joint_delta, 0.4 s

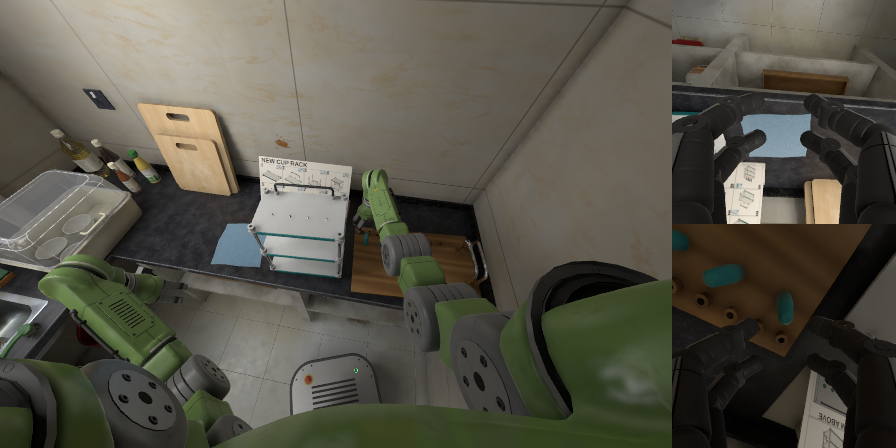R joints 3 31 21 34 147 105 38, 621 -225 123, -2 1 -100, -26 97 1, 40, tips 18 -28 147, 18 28 147, -18 28 147, -18 -28 146. L joints 44 -27 71 70 142 134 -15, 399 433 247, 22 -5 -97, 26 96 1, 32, tips 18 24 146, 18 -24 147, -18 -24 146, -18 24 146. Torso joints 844. Base. Camera 107 -11 903, 57 -9 -82, -16 -99 0

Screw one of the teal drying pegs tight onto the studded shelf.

R499496499505504492508501t500500500i500500500m500500499r500500500 L500501500499500500500501t500500500i500500500m500500500r500499500 B500500500
